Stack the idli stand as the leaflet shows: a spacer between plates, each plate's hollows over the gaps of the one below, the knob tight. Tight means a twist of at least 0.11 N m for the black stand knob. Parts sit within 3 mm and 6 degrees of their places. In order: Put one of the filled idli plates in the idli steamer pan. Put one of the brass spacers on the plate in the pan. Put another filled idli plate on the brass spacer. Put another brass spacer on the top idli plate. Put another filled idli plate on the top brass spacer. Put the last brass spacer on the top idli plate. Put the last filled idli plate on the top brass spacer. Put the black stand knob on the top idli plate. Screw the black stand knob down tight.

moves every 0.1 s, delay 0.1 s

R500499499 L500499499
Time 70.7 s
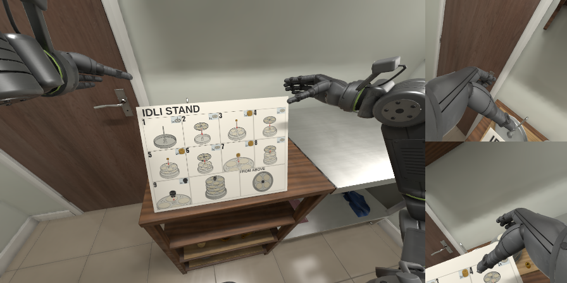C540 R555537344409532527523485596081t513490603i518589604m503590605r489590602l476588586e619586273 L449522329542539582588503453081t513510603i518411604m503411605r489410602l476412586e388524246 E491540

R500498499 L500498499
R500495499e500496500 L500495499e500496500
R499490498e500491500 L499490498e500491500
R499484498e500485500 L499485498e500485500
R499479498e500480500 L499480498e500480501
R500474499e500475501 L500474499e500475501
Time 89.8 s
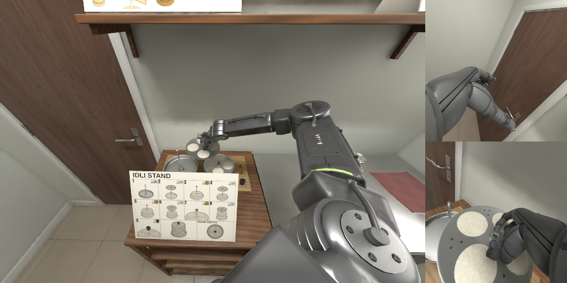C541 R487625383472596493475500597009t514524591i518552592m506538553r491536547l482535543e571555333 L410522293502540592600503496081t513510603i518411604m503411605r489410602l476412586e391523192 E465540

R435491500e441498513
R434495499500501500500e437501510
R440497499e441502506
R450498498501501501500t503514493e449503503
R465499498501501501500
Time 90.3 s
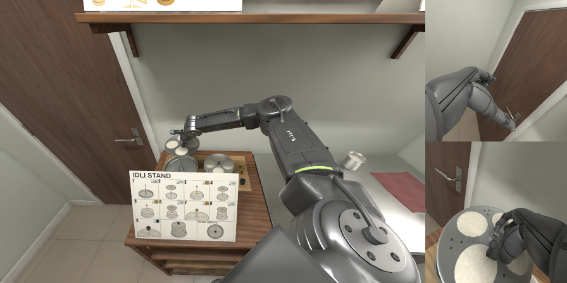C541 R461622383472596492476501597008t514524591i518552592m506538553r491536547l482535543e549554338 L410522293502540592600503496081t513510603i518411604m503411605r489410602l476412586e392523191 E465540

hold
hold
hold
R501498500
hold
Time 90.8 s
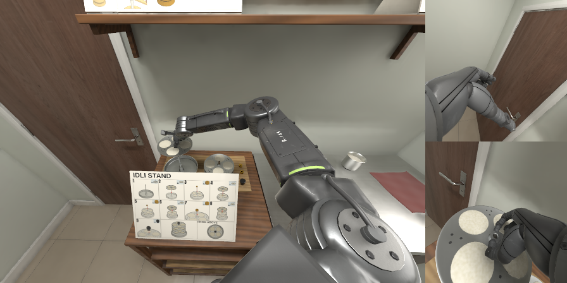C541 R454622383472596493477500597009t516524591i518552592m506538553r491536547l482535543e540555338 L410522293502540592600503496081t513510603i518411604m503411605r489410602l476412586e392523191 E465540

hold
hold
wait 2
R502499499
hold
hold
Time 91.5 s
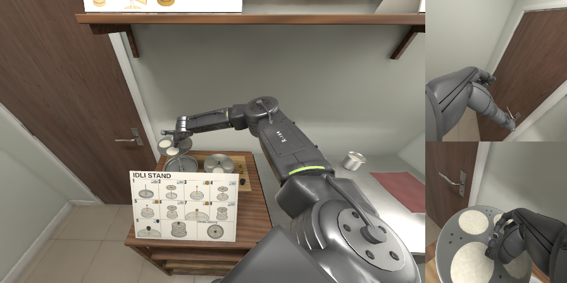C541 R454622383472596493477500597009t516524591i518552592m506538553r491536547l482535543e540555338 L410523293502540592600503496081t513510603i518411604m503411605r489410602l476412586e392523191 E465540

hold
R502504499501500498500
R504509499502499497500
R504511498502499497500
R503511498
R501510498
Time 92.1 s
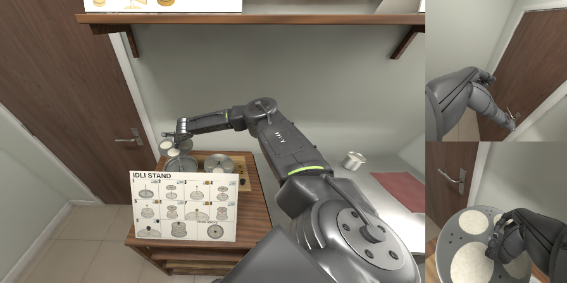C541 R455625383474596495476499597009t516524591i518552592m506538553r491536547l482535543e539556338 L410523293502540592600503496081t513510603i518411604m503411605r489410602l476412586e392523191 E465540

R501512499
R501519499
R501528499
R501540499
R501549498e484528496
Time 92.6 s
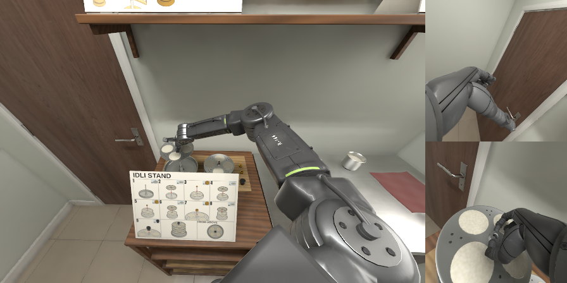C541 R455632383475597495476499597009t516524591i518552592m506538553r491536547l482535543e538560337 L410523293502540592600503496081t513510603i518411604m503411605r489410602l476412586e392523192 E465540

R501554498e482531494
R501555498t502515493i500485490e478534493
R501551498
R502543498
R502531498501500500500i502486491
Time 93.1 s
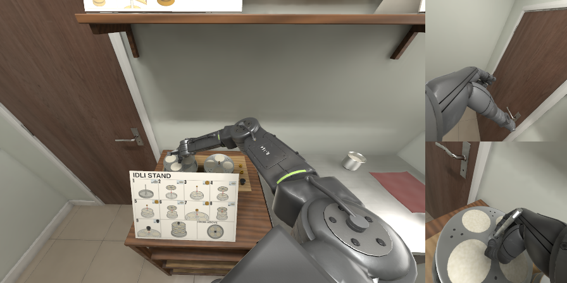C541 R455653383475597495476499597009t518524591i515552592m506538553r491536547l482535543e531572335 L410522293502540592600503496081t513510603i518411604m503411605r489410602l476412586e392523191 E465540

R502520499
R501510499
Ri498485490
hold
hold
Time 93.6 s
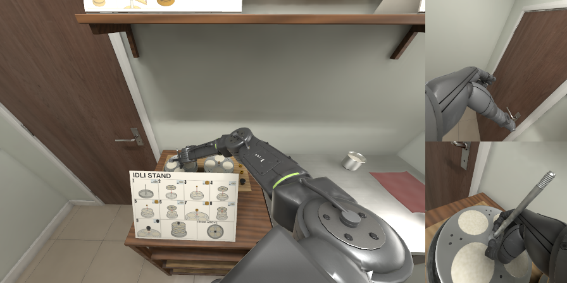C541 R455662383475597495476499597008t516524591i520551592m506538553r491536547l482535543e528579333 L410522293502540592600503496081t513510603i518411604m503411605r489410602l476412586e392523192 E465540

R501500499
hold
R501500499500496500500
R501500499500490500500
R501500499500487500500t501508497i499492496
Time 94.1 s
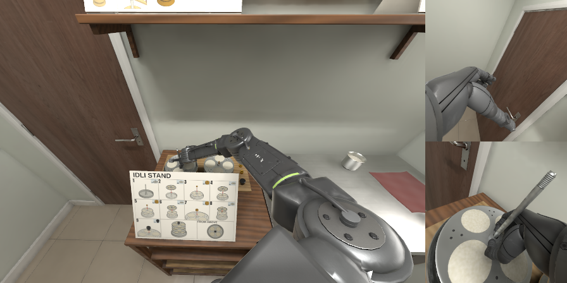C541 R455662383475597495475498597008t517524591i518552592m506538553r491536547l482535543e528579333 L410522293502540592600503496081t513510603i518411604m503411605r489410602l476412586e392523192 E465540

Rt499500500i500499500
R501499499t500499500i501501500
R501498499t499498500i500502500
R507492501t499497500i500502500
R518483505t499497500i500503500
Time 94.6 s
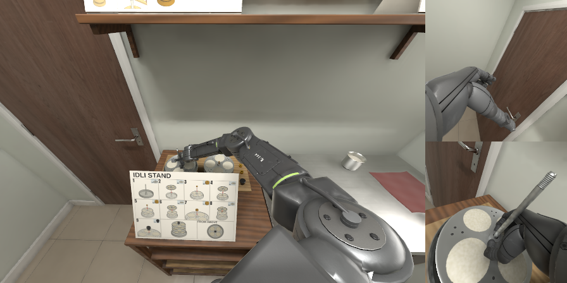C541 R455662383476597492464499593011t518522591i518553592m506538553r491536547l482535543e529578333 L410522293502540592600503496081t513510603i518411604m503411605r489410602l476412586e392523192 E465540

R533477507500503500500t499495500i500506500m500500501r500500501l500500501e532479509
R549477506500509500500t498497500i498506500m500499505r500498503l501498502e544478509
R561481503500515500500t498499500r500499505l500498504
R567484500499520501500i498501500m500500505r500499503l500499503
R568486498499523501500i498500499m500500505r500500502l500500502
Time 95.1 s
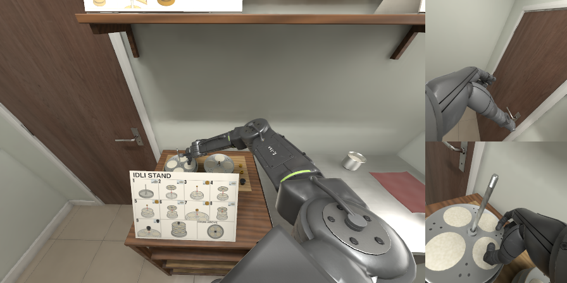C541 R469655386475597495472498596019t515517591i516560592m506537556r491534550l482533545e543571336 L410522293502539592600503496081t513510603i518411604m503411605r489410602l476412586e392523191 E465540

R568487497499525501500t499501499r500500502l501500501
R568488497499525501500m500500503l501500501
R568488497500525500500r500500502l500500501e547490489
R568490497500526500500r500500502l500500501e542490488
R567493497499526500500l500500501
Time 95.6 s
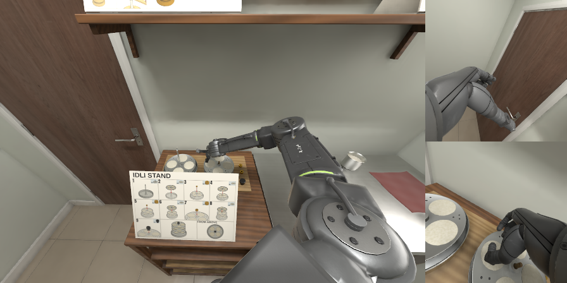C541 R496650387473596503505499600017t514519590i514560591m506537562r491534553l482533548e565568334 L410522293502540592600503496081t513510603i518411604m503411605r489410602l476412586e392523192 E465540

R567500498499524500500l500500501
R567509498499521500500r500500501l500500501
R567519499500518500500l501500501
R566528500500515500500
R559530500500513500500
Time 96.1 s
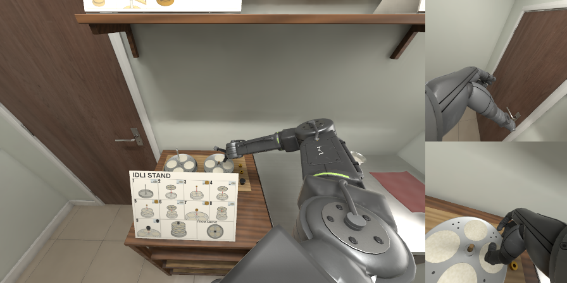C541 R520650387474596510534500594017t514519590i514560591m506537562r491534555l482533549e580567329 L410522293502540592600503496081t513510603i518411604m503411605r489410602l476412586e391523192 E465540

R549528500500510500500
R535520499500507500500
R520511499
hold
hold
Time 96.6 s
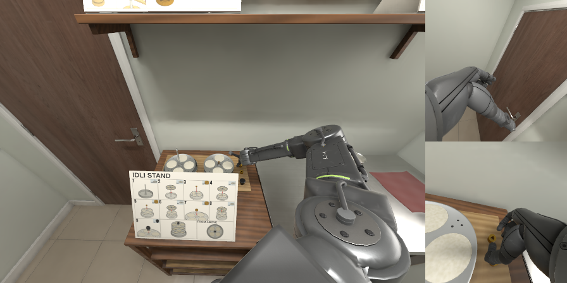C541 R542661388476596513549500587017t514519590i514560591m506537562r491534555l482533550e585570325 L410522293502540592600503496081t513510603i518411604m503411605r489410602l476412586e391523192 E465540

hold
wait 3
R499499498
Re496498503
hold
hold
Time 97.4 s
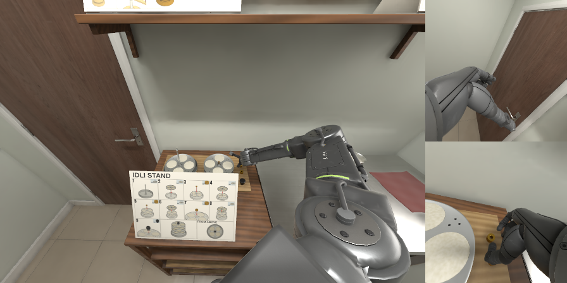C541 R542662388476596513549500587017t514519590i514560591m506537562r491534555l482533550e585570325 L410522293502540592600503496081t513510603i518411604m503411605r489410602l476412586e391523192 E465540

R500499499500501500500
hold
hold
R503508505
R506516510
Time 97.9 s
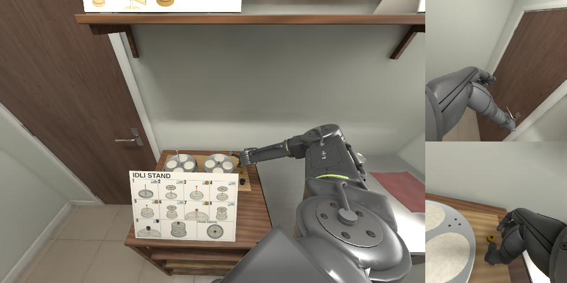C541 R542662388476596513550500587017t514519590i514560591m506537562r491534555l482533550e584569326 L410522293502540592600503496081t513510603i518411604m503411605r489410602l476412586e391523192 E465540

R508523513
R507525513
R506524509
R504521505t500502500i500498500
R502516501t500505500i500495500
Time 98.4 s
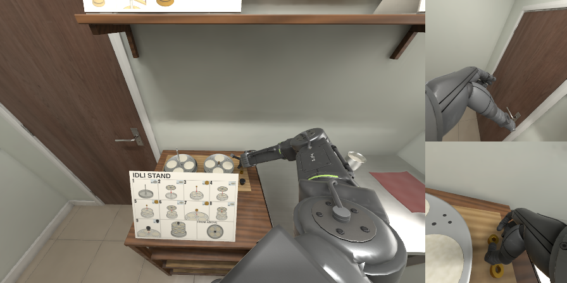C541 R545671393476596513550500587017t514519590i514560591m506537562r491534555l482533550e579574328 L410523293502540592600503496081t513510603i518411604m503411605r489410602l476412586e391523192 E465540

R500512499
Ri500495500
Ri500495500
Rt500501500
R500500499t500499500i500499500
Rt500501499i500498499r500500499
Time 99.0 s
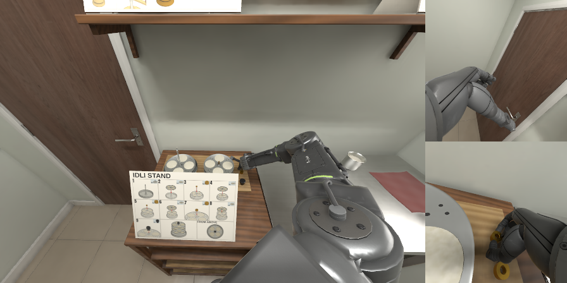C541 R545675394476596514550500587009t514523590i515553592m506537562r491534555l482533550e576578328 L410522293502540592600503496081t513510603i518411604m503411605r489410602l476412586e391523192 E465540

Rt501504499i501496498m500500497r500500497l500500498
Rt501506498i501495497
hold
Rt501506498i501493498m500500497r500500498l501500498
Rr500500498
R500498498t500506498m500500497r500500498l501500498
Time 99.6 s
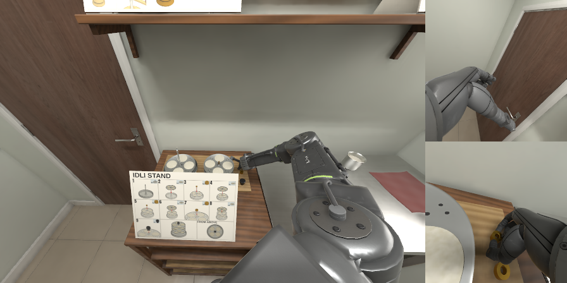C541 R545676394476596514550500587008t515524590i515553591m506537559r492534552l482533547e576578328 L410522293502540592600503496081t513510603i518411604m503411605r489410602l476412586e391523192 E465540

R500497498m500500497r500500498l500500498
R500494499
R500491499m500500498r500500498l500500498
R500485499
R500479499i501493496m500501498r500501498l500501499
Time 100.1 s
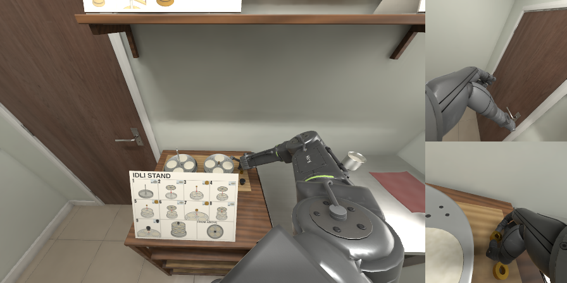C541 R545674393476596513550500587008t515524590i515552592m506537554r492534550l482533544e577577328 L410522293502540592600503496081t513510603i518411604m503411605r489410602l476412586e391523192 E465540

R500470499e512481498
R497461498
R486455497500497500500
R469454496500493500500
R454455495500490500500
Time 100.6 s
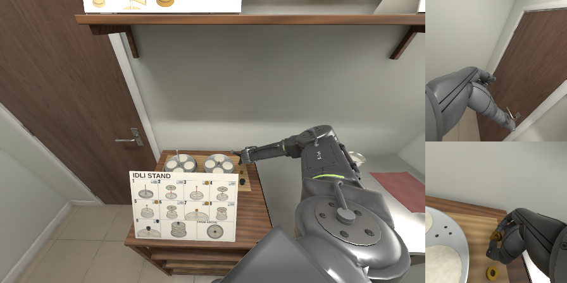C541 R544662393476596514549500587008t515524590i515552592m506538553r492535548l482534543e582570327 L410523293502540592600503496081t513510603i518411604m503411605r489410602l476412586e391523192 E465540

R445457494500488500500
R441458494500487500500
R439459494500487500500e483489511
R439460493500487501500e479487513
R440460493500487501500
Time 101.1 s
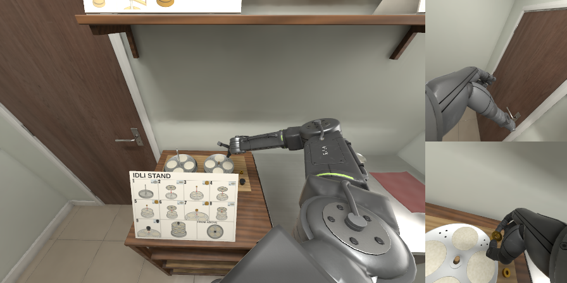C541 R523645391475596510535500594008t515524590i515552592m506538553r492535548l482534543e581565329 L410523294502540592600503496081t513510603i518411604m503411605r489410602l476412586e391523192 E465540

R441460493500487500500
R440459493500487500500
R438462494500487500500
R436467493500486500500
R434475493500485500500e458490513
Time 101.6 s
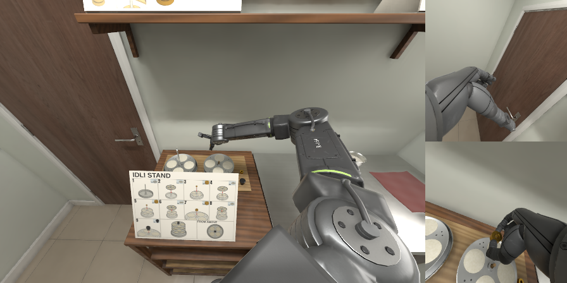C541 R498628388473596505518500598008t515524590i515552592m506538553r492535548l482534543e571559334 L410522293502540592600503496081t513510603i518411604m503411605r489410602l476412586e391523192 E465540

R431483492500484501500e452493512
R430490493500483501500e448496510
R429495492500483501500
R435497493500484500500
R445499494501487500500
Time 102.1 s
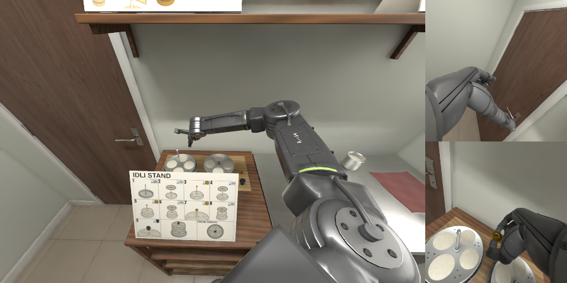C541 R470622385473596498495501600008t515524590i515552592m506538553r492535548l482534543e552557338 L410522293502540592600503496081t513510603i518411604m503411605r489410602l476412586e392523192 E465540

R462499495501491501500
R479499496501495501500
hold
R499500499
hold
